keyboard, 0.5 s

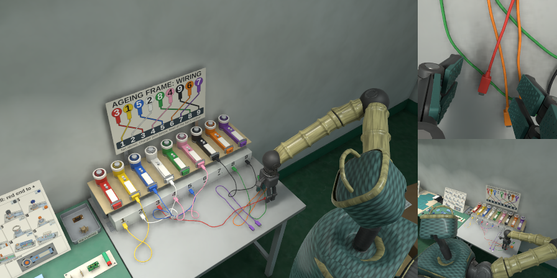R 303 1412 1134, 0 100 0, -46 0 89, 66. Camera 1464, 1 68 73, 100 -2 0

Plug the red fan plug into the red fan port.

> d2 f20 s5 k3 q1 j6 x42
